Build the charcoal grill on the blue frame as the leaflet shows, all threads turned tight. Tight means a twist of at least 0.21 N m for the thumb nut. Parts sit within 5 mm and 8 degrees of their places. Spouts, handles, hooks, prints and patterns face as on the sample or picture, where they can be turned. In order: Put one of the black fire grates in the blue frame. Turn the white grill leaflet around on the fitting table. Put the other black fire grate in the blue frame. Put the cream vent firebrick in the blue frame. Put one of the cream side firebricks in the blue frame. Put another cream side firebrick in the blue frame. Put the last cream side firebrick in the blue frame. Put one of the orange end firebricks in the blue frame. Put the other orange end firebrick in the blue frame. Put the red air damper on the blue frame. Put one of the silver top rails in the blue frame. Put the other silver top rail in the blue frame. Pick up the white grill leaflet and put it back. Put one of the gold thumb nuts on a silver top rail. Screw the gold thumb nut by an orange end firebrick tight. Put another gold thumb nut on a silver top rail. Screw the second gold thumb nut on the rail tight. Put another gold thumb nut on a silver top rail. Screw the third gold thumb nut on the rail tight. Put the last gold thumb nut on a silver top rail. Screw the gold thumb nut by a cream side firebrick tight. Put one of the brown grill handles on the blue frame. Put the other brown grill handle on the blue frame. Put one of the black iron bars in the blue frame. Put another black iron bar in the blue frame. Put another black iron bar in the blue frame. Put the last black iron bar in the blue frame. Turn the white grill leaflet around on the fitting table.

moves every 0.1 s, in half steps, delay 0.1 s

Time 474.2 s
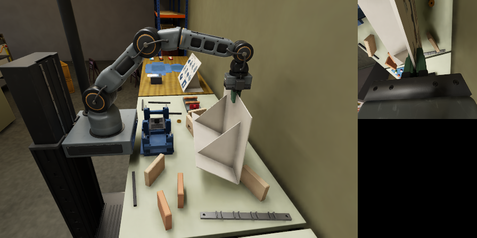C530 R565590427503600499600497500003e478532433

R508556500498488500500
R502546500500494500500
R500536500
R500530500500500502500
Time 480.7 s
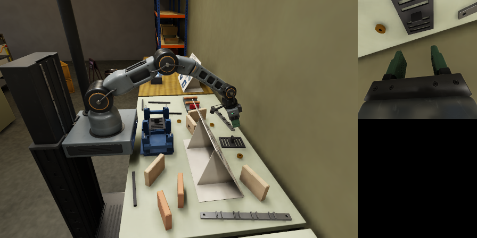C530 R585642466537593499504499600053e492553451

R506570506
R502550502498498498500
R500534500
R500526500
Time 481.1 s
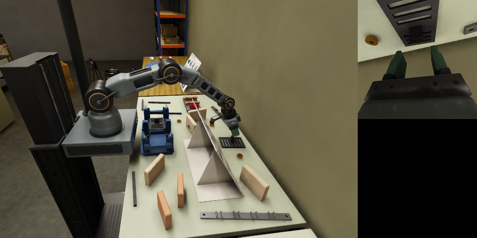C530 R586656468538592499500501600053e496564453

R500512500
hold
hold
hold
R502512502
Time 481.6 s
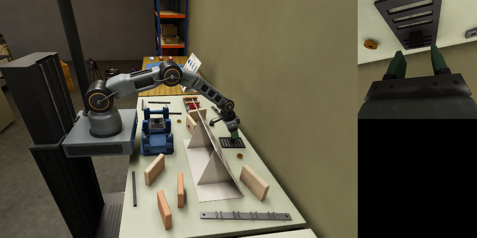C530 R586658468539592499500501600053e496566453

R502526502502500500500
R502538502
R500540500
R500532500
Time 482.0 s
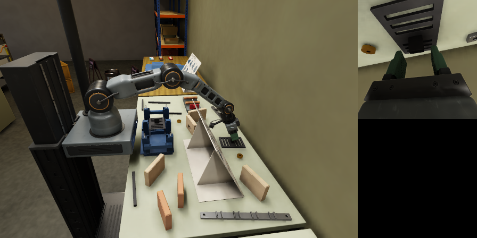C530 R586663468538592500500500600053e497570453

R500522500
R500510500
hold
R500500500
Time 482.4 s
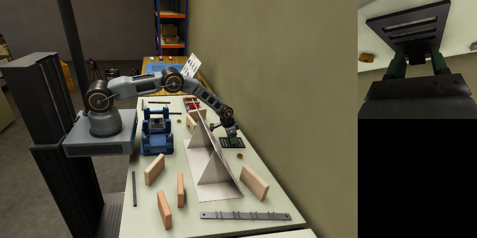C530 R586668468538592500500500600053e498574453

R500500500500498500460
R500500500500498500460
R500500498500500500460
hold
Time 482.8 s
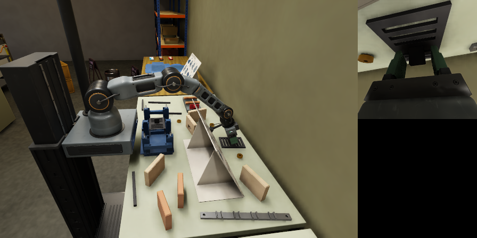C530 R586668468538592500499500600051e498574453

R500500500500500500460
R500500500500500500463
hold
hold
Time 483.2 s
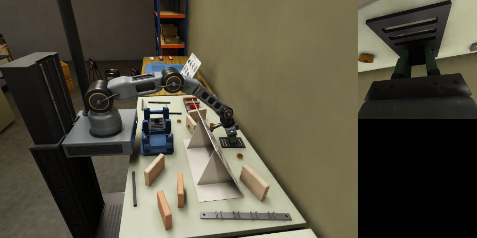C530 R586668468538592500500500600030e498574453

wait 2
R500484500
R500468500
R500444502
R496426500
R496406500500502500500
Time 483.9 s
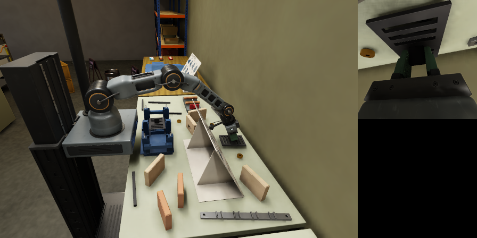C530 R586663468538592500500500600030e497569453

R492394500500504500500
R486388501500506500500
R482384499502506500500
R474386499502510502500
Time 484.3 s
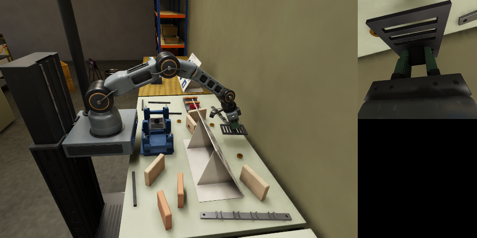C530 R584642468538592499502500600030e492554453

R466390499502514504500
R456394498502516504500
R450400498502518504500
R440408498502522504500
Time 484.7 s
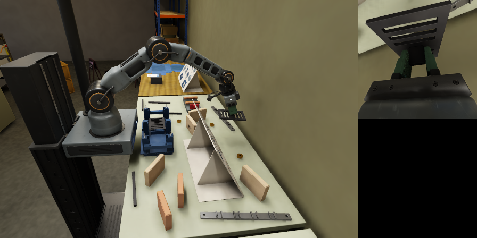C530 R578620468536593497511499599030e483539451

R432416497502526504500
R424426497502530506500
R416434497502532506500
R412446497500534504500
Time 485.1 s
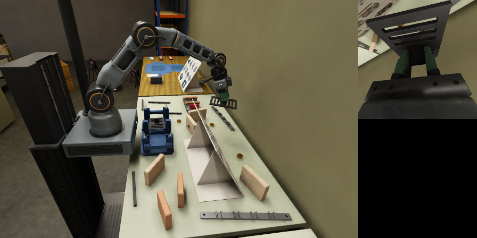C530 R564602467532594492530498595030e470526450

R406456498500536504500
R402466496500538506500
R400474496500538504500
R400482496498540504500
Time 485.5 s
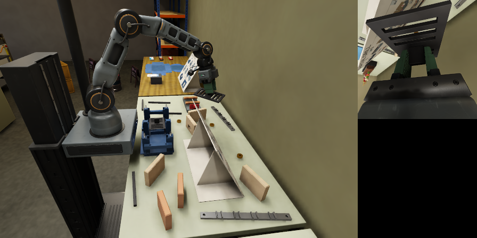C530 R545593467526595485553499585030e455516448

R400488496498540502500
R400494496498540502500
R398500496498538502500
R402508496496538502500
